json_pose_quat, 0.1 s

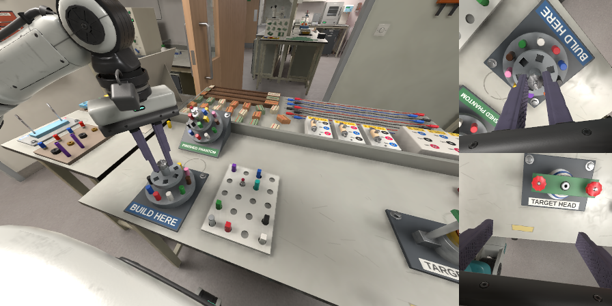R 337 -324 203, 0 0 -100, 0 -100 0, 128. L 326 278 110, 0 0 -100, -84 54 0, 22. Base. Head 21 43. Camera 147 31 381, 68 27 -68, 36 -93 0
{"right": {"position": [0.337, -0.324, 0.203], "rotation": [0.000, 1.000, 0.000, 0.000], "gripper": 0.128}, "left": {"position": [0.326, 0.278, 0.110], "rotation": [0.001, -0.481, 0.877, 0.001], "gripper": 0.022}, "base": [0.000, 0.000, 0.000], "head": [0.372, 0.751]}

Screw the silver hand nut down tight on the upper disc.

{"right": {"position": [0.338, -0.324, 0.203]}, "left": {"position": [0.325, 0.276, 0.110], "rotation": [0.001, -0.263, 0.965, -0.001], "gripper": 0.016}}
